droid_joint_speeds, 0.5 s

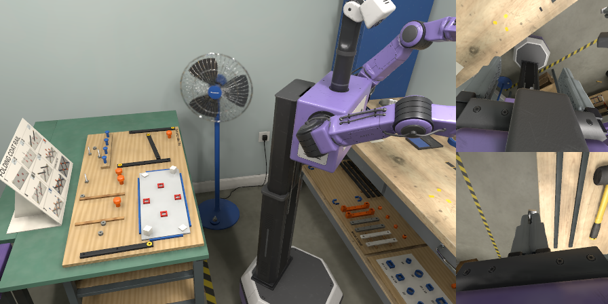R joints 127 5 32 57 124 92 -143, 627 -134 312, 0 0 -100, 64 77 0, 4. L joints 152 -2 32 56 29 -122 70, 520 75 529, 0 0 -100, 0 -100 0, 94. Torso joints 822. Base. Camera 359 -1229 1001, -44 71 -54, 84 54 2

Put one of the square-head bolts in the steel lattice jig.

[-0.02, -0.01, 0.00, -0.03, 0.00, 0.01, -0.01, 1.00, -0.02, 0.00, 0.00, -0.02, 0.00, -0.01, 0.00, 0.00, 0.000, -0.284, 0.000, -0.006]
